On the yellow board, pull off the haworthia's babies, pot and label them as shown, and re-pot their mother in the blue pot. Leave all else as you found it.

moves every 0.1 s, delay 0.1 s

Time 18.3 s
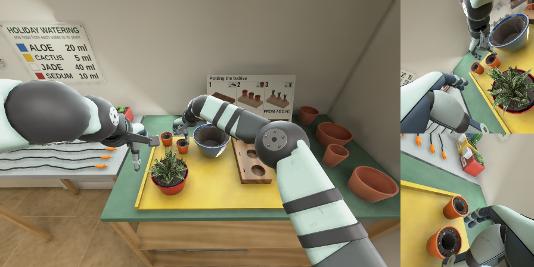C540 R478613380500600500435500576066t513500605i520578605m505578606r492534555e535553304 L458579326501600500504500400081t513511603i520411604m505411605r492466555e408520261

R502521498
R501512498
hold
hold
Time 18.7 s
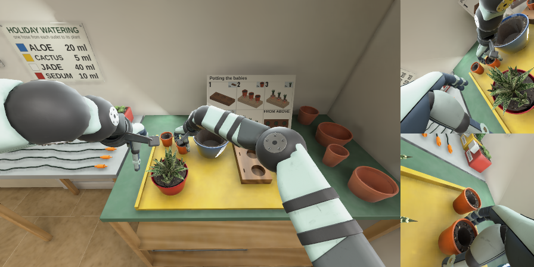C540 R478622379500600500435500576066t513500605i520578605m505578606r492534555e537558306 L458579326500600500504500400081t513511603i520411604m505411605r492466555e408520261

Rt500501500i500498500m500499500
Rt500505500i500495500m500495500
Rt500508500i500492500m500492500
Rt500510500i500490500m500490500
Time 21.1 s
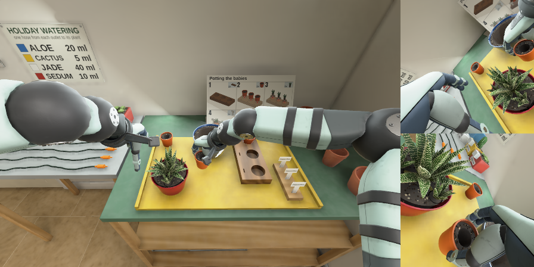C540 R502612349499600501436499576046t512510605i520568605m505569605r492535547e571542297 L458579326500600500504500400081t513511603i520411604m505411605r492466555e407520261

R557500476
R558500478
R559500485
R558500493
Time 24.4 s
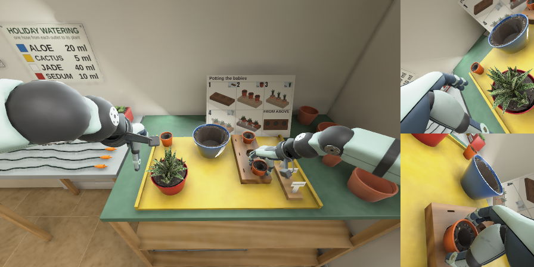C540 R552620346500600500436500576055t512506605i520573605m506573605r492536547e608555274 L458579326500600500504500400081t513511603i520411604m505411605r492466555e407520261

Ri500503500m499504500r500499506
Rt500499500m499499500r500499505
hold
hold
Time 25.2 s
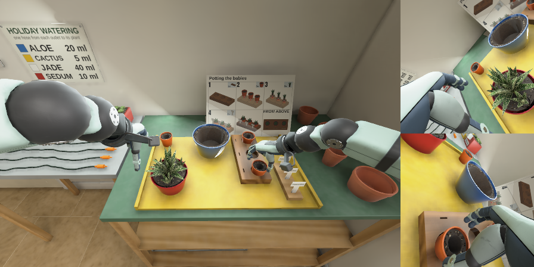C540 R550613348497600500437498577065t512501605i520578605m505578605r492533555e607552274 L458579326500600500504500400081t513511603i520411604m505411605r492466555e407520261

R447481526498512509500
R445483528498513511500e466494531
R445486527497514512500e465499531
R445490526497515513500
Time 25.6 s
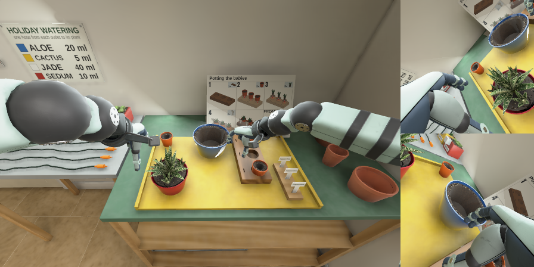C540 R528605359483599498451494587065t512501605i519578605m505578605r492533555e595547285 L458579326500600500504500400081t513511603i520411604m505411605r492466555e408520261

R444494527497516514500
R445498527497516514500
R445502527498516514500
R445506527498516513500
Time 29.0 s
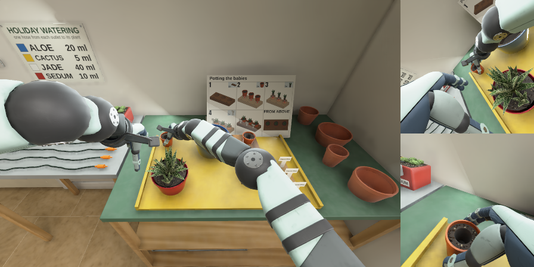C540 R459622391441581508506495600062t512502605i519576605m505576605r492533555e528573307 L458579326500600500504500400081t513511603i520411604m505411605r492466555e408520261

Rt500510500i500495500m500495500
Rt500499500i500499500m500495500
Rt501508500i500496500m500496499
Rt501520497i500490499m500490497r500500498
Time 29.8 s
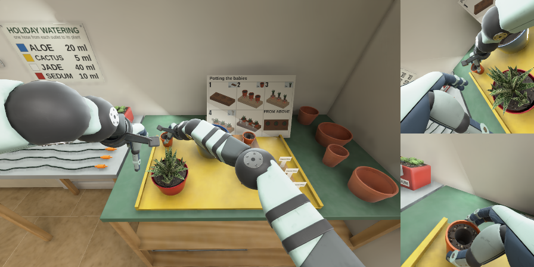C540 R459623391441581508506495600046t513510605i520568605m505568605r492534552e528573307 L458579326500600500504500400081t513511603i520411604m505411605r492466555e408520261

Rr500500498
R502497498
R505486498500501500500m499484496r500500498
R510472497500503500500
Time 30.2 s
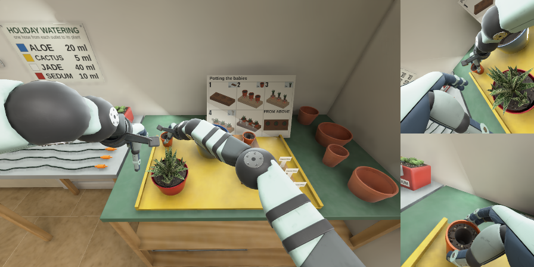C540 R459622391441581508506495600046t512510605i520568605m506568605r492534550e529573307 L458579326501600500504500400081t513511603i520411604m505411605r492466555e408520261

R524462493500505500500
R538459489500508500500t503529493r500501498
R547457488500510500500
R548459487500510500500
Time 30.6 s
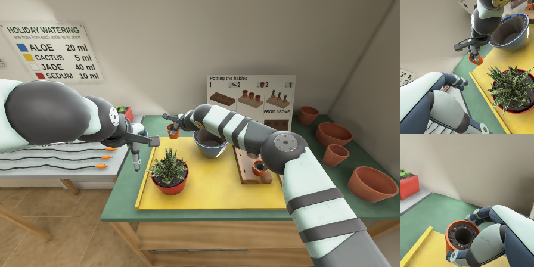C540 R471606388442581513516495599046t512510605i520568605m505568605r492534548e541562308 L458579326501600500504500400081t513511603i520411604m505411605r492466555e408520261

R549463486500511500500
R552467485500513500500t502528493m500485496r500501499e540480490
R556475485500515500500
R559483485500517500500
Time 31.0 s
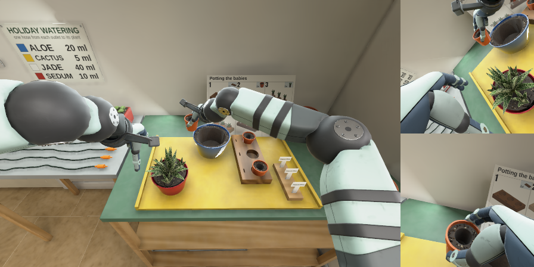C540 R492592383445580524533494594046t513510605i520568605m505568605r492535547e559550304 L458579326501600500504500400081t513511603i520411604m505411605r492466555e408520261

R559493484499518500500
R560502483499518499500
R559513484500516499500
R557521485500515500500t502527495i498486498m499486497r499501500e533511490
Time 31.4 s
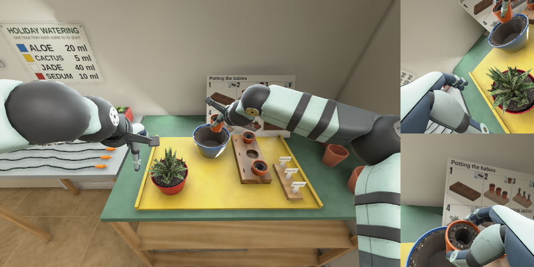C540 R517590377453580537555495583046t513510604i520568605m506568605r492535547e574546298 L458579326500600500504500400081t513511603i520411604m505411605r492466555e407520261

R554528486499514500500e532516491
R551532486499512500500
R547533487500510500500t502526495i499487498m500487497
R543532488500509500500
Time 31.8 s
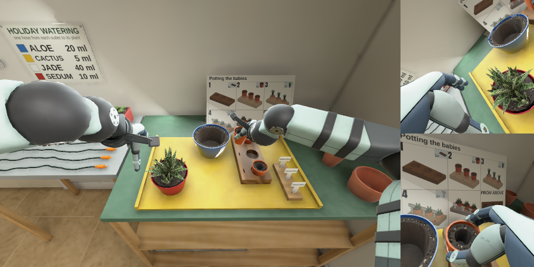C540 R539602371460580544570495571046t513509605i520567605m505567605r491536547e588551293 L458580326500600500504500400081t513511603i520411604m505411605r492466555e407520261

R533526490500507499500
R522517493500504499500t502529494i499486498m500486497
R511509496t502530493m500486496
R503502498500501500500i499485498
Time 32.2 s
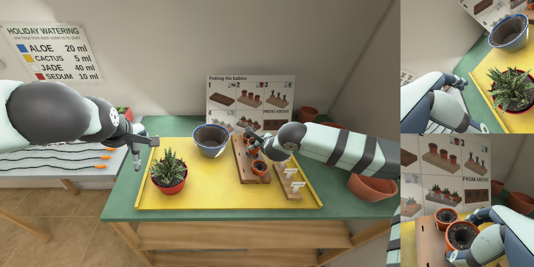C540 R552613368465581548576495565046t513509605i520567605m505568605r491536547e596557289 L458580326500600500504500400081t513511603i520411604m505411605r492466555e407520261

hold
hold
hold
Rt502528494i498486498m500486497
R499498499
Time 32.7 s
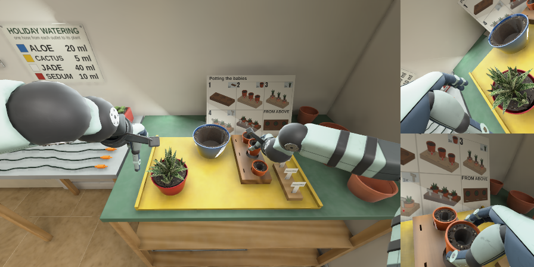C540 R553613368465581548576495564046t513509605i520567605m505567605r491536547e597557289 L458580326500600500504500400081t513511603i520411604m505411605r492466555e407520261

R498498499
Rt502527495i499487498m500487497
hold
hold
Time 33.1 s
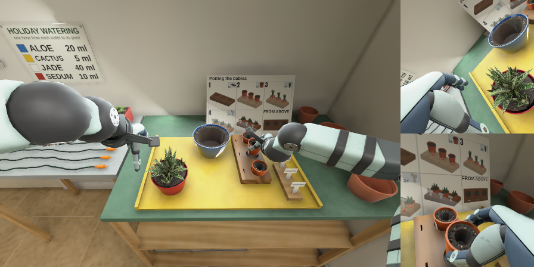C540 R552613368465581548576495564046t513509605i520567605m505568605r491536547e596557289 L458580326500600500504500400081t513511603i520411604m505411605r492466555e407520261

R501508499
R501517499t502529494i498486498m500486497
R501520498
R501517498t502523496i499489498m500489497
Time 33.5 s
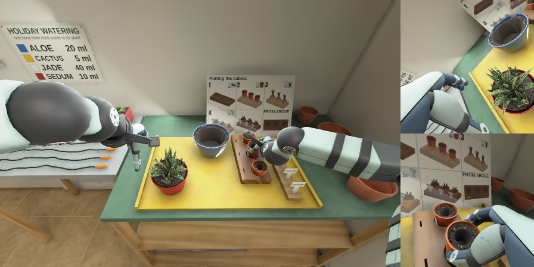C540 R552617368465581548576495564046t513509605i520567605m506567605r491536547e597558290 L458579326500600500504500400081t513511603i520411604m505411605r492466555e407520261

R500510498t500508500i500496500m500496500
Rt500499500i501500500m500501500
Ri500501500
Ri500501500m500501500
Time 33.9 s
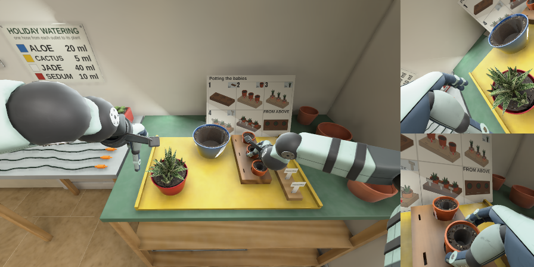C540 R553621368465580548576495564049t513507605i520568606m506569606r491536547e597561290 L458580326500600500504500400081t513511603i520411604m505411605r492466555e407520261

Rt500500499i500501500m500501500
Rt500498500i500503500m500503500
Rt500494500i500507500m500507500r500499502
Rt500493500i500508500m500508500r501498505
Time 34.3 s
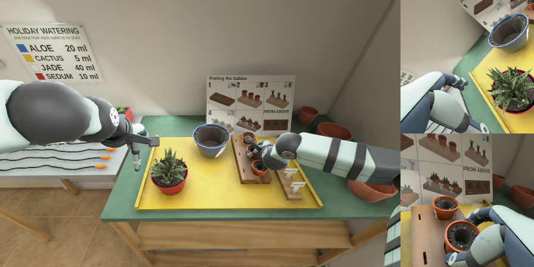C540 R553621368465581548576495564053t513505604i520571606m506571606r491536547e597561290 L458580326500600500504500400081t513511603i520411604m505411605r492466555e407520261

Rt500496500i500505500m500505500r501498505
Rt500499500r500499505
Rr500499504
Rt500501500
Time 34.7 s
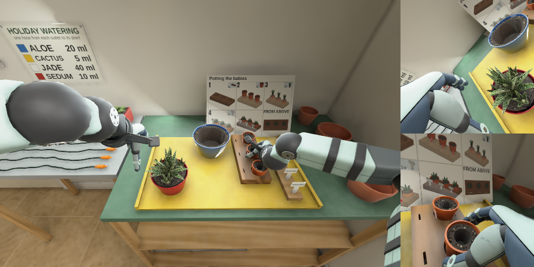C540 R553621368465581548576495564064t513500604i520577606m506577606r492534553e597561290 L458580326500600500504500400081t513511603i520411604m505411605r492466555e407520261

Rr500500502
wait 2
R499484495500498499500t500504500i500498500m499497500e503497496 L498505504500503495500t500497501i500506501m500503500
R495470490500495498500t500506500i500496500m499495500 L496511510499507490500t500493501i500510501m500507500
R479465487500487495500 L493515515499511485500t500490501i500512501m500510500
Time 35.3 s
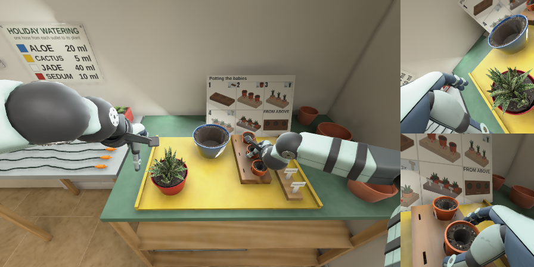C540 R552619367465581547576495565062t513502604i520577606m506577606r492534555e597560289 L458580327503600500502500400081t513510603i520413605m505411605r492466555e405521262

R463466485500479491500t500505500i500496500m500495500 L492516517499513481500t500489500i500511500m500511500
R456469485500475489500t500505500i500496500m500495500 L492513518498514479500t500490500i500510500m500511500
R456473485500474488500t500505500i500496500m500495500 L493510518498514478500t500490500i500510500m500511500
R458477485501474489500t500505500i500496500m500495500e490489503 L494511518499514478500t500489500i500504500m500511500
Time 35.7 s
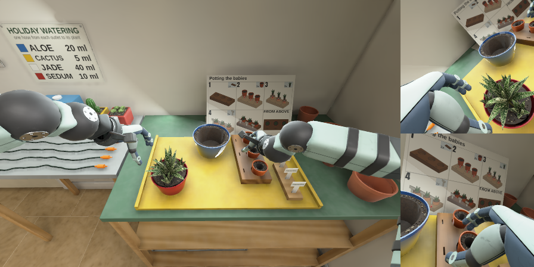C540 R540605362463585538555487583050t513508604i520572606m505570606r491534555e597552287 L457586334527596494484499401059t513497604i520428605m505424605r492466555e391536263

R461482486500474489500t500504500i500495500m500494500e491493504 L494516518499514479500t500494500i500504500m500505500
R463487487500474489500t500504500i500495500m500494500 L495528519499514480500t500496500i500504500m500505500
R464490488500474489500t500504500i500495500m500494500 L495537519499513482500t500496500m500503500
R466494488500475490500t500504500i500494500m500494500 L495535515499509486500
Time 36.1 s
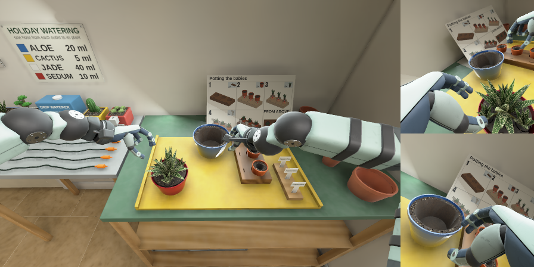C540 R523597356466591524517480597039t513514604i520566606m505563606r491534555e592548289 L455593342553583484464504407042t513489605i520434606m505433605r492466555e384551267

R467496488500474490500t500504500i500494500m500494500 L497526509500506491500t501483497i500508499m500509498r500500498
R467496487501474489500t500504500i500494500m500494500 L500514503500503495500t500499500i500501500m500501500r500499500
R466496487501474489500t500504500i500494500m500494500 Li500499500r500500501
R463495486500474489500t500504500i500494500m500494500 L501499499r500500501
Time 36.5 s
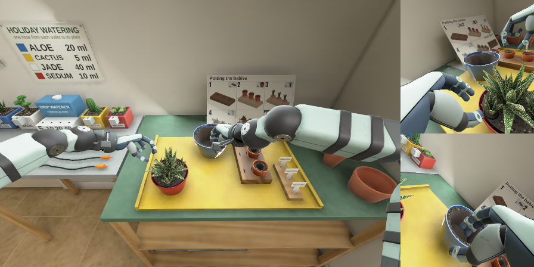C540 R508596350475596513477481595027t513518604i520559606m505556606r491534555e587545291 L454605346563574477456509411025t513478603i520440605m505440604r492466554e384560271

R461494486500474489500t500504500i500494500m500494500e471493512
R458492485500475489500t500504500i500494500m500494500e466492511
R456491484500475489500t500505500i500494500m500494499
R454488483500475490500t500505500i500493499m500494499
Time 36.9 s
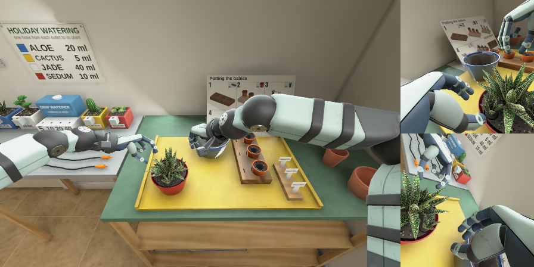C540 R492594345488599506440488579015t513523605i520552606m505549606r491534555e575541295 L454605347563574477456510411035t513485605i520437605m505437605r492466556e384560271

R456487484500477491500t499505500i500493500m500495500
R464489486500482492500t499505500i500494500
R475492490501487494500t500505500m500498500
R488496494500493498500t500505500i499497499
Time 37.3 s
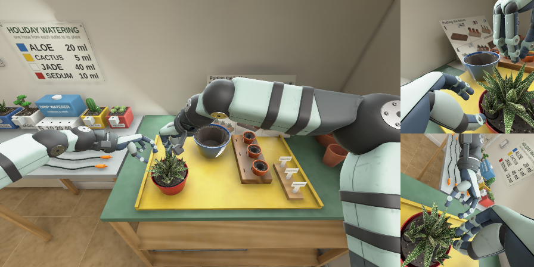C540 R474589339501600504417498555003t512528605i521544606m505543606r491534555e557535296 L454604347563574477456509411035t513485605i520437605m505437605r492466555e384560271

R498498498500498500500t500505500
R502499499t500505500
Rt500504499i499498500m500498499
Rt501513495i498494498m500494497r500500498
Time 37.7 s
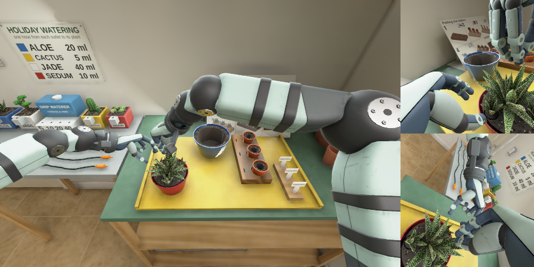C540 R471588337503600504414500550000t513533605i520542605m505542606r491534555e554534296 L454604347563574477456509411035t513485605i520437605m505437605r492466555e384560271

hold
Rt501504498i500498499m500498499r500500497 L501498499
R502500499t500502499m499499499 L502498498
Rr500500498
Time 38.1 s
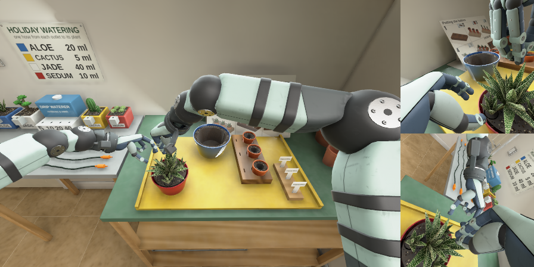C540 R471588337503600504414500550000t513535604i519541605m506541605r492534553e554534296 L454604347563574477456509411035t513485605i520437605m505437605r492466555e384560271

R502500499m500499499r500501498
Ri500501500 L501499499
hold
R501506499 L505503497
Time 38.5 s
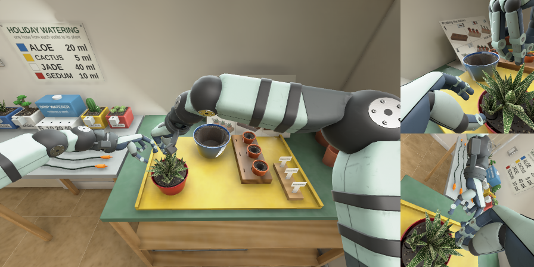C540 R471588337503600504414500550000t512534604i519539605m505541605r491535551e554534296 L454604346563574477456509411035t513485605i520437605m505437605r492466555e384560271

R501518499 L512509494
R501526500500499500500 L515513493
R501525500e501515510 L514513493
R501519499e501513509 L512511493
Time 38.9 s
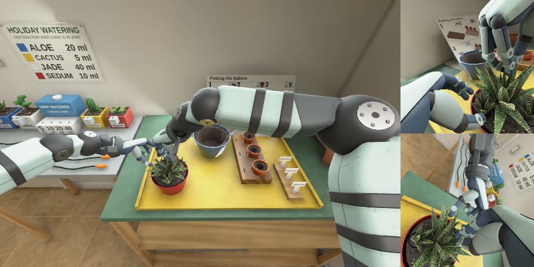C540 R471596338503600504413500550000t512534604i519539605m505541605r491535551e554537298 L458608345563574477456509411035t513485605i520437605m505437605r492466555e384561272

R501513498 L511508492
R501508498i501499499m500497499 L508506494
R502505498t501512495i499495498m499493497
Rt503521490i497491496m498489495 L502500499
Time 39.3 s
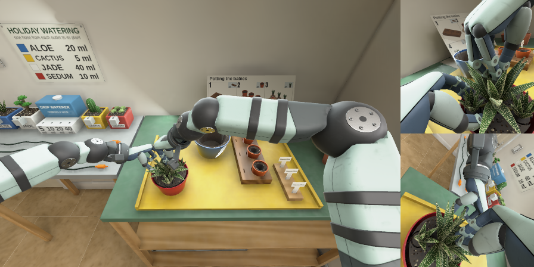C540 R470601338502600505413499550000t512534604i520539604m506541604r492535550e555540300 L462612342563574477456509411036t513485605i520437605m505437605r492466555e384562272

Rt504524488i496489495m498488494r500501499
Rr500501498 Lt500496500i500504500m500503500
Rt504520490 Lt500494500i500505500m500505500
Rt504520490r500501499 Li500505500m500505500
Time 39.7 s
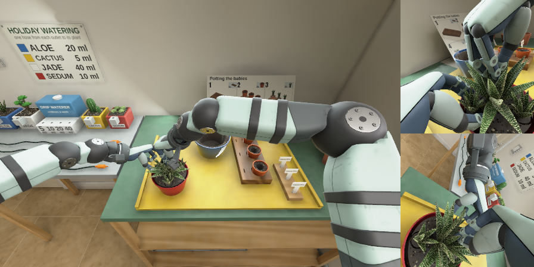C540 R471601338502600505413499550000t512538603i518538604m505539605r492535548e555541300 L462612342563574477456509411032t513483605i520439605m505438605r492466555e384562273

Rr500501499 Lt500495500i500505500m500505500
Lt500496500i500501500m500505500
Lt500496500m500505500
Lt500496500m500505500
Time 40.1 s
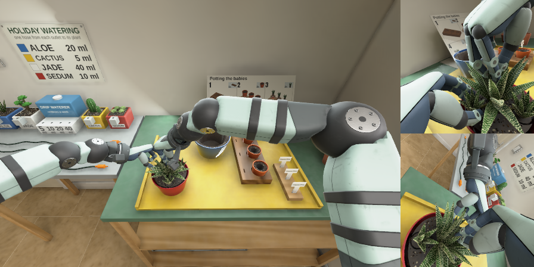C540 R470601338502600505413499549000t512538603i518538604m505539605r492536547e555541300 L462612342563574477456509411021t513477605i520442606m505445605r492466555e384562273

Lt500496500m500505500
Lt500499500i500501500m500501500
Lt500491497i500506499m500504498r500500499
Lt501481493i499511497m500508495r500500497
Lt502475490i499513496m499512494
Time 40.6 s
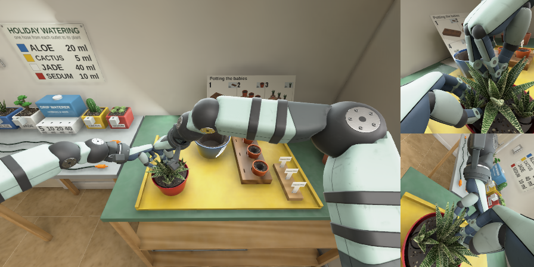C540 R471601338502600505413499549000t512538603i518538604m505539605r492536547e555541300 L462612342563574477456509411017t513475604i520443605m505448605r492466555e384562273

hold
Lr500500498
Li499507498m500509497r500500498
Lt502479492i499505499m500507498r500500498
